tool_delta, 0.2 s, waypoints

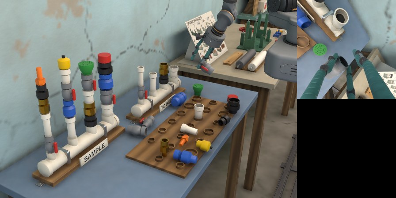R 263 587 1691, -35 87 34, -80 -47 38, 59. Base. Camera 1504, 0 43 90, 100 0 0

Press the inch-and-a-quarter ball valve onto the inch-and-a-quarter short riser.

R519527486482506503495 B500500500
